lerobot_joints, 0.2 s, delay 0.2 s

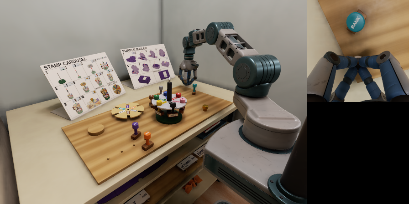R joints 42 -22 57 54 1 69 -50, 671 -297 61, 0 -1 -100, 88 48 0, 11, tips 0 -15 155, 16 0 155, 0 15 155, -14 0 155. Torso joints 585. Base. Camera -85 543 452, 73 -53 -43, -60 -80 -2
{"j1.pos": 42.4, "j2.pos": -21.8, "j3.pos": 56.9, "j4.pos": 53.6, "j5.pos": 0.6, "j6.pos": 69.2, "j7.pos": -50.0, "grip.pos": 7, "thumb_x.pos": 0.0, "thumb_y.pos": -15.2, "thumb_z.pos": 155.4, "index_x.pos": 16.0, "index_y.pos": 0.0, "index_z.pos": 154.8, "middle_x.pos": 0.0, "middle_y.pos": 14.9, "middle_z.pos": 155.1, "ring_x.pos": -14.3, "ring_y.pos": 0.0, "ring_z.pos": 154.9, "t1.pos": 585.2, "forward.pos": 0.0, "left.pos": 0.0, "turn_left.pos": 0.0}

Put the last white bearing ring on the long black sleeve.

{"j1.pos": 47.4, "j2.pos": -35.2, "j3.pos": 35.8, "j4.pos": 76.7, "j5.pos": 0.6, "j6.pos": 67.3, "j7.pos": -41.5, "grip.pos": 0, "thumb_x.pos": 0.0, "thumb_y.pos": -6.1, "thumb_z.pos": 150.5, "index_x.pos": 1.9, "index_y.pos": 0.0, "index_z.pos": 147.0, "middle_x.pos": 0.0, "middle_y.pos": -0.1, "middle_z.pos": 147.1, "ring_x.pos": 0.7, "ring_y.pos": 0.0, "ring_z.pos": 146.9, "t1.pos": 585.5, "forward.pos": 0.0, "left.pos": 0.0, "turn_left.pos": 0.0}
